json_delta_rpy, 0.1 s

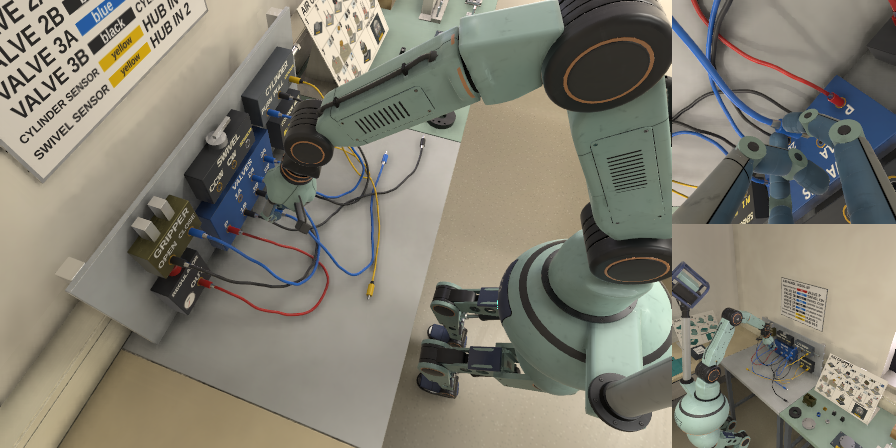R 556 82 143, 32 4 -95, 94 9 32, 17, tips 0 28 102, 11 1 143, -11 0 143. Base. Camera 312 435 787, 17 -49 -86, -94 -34 1

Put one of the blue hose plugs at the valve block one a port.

{"arm": {"position": {"x": 15.7, "y": -6.1, "z": -7.3}, "rotation": {"roll": 0.0, "pitch": 0.0, "yaw": -0.7}, "grip": 0.09}}
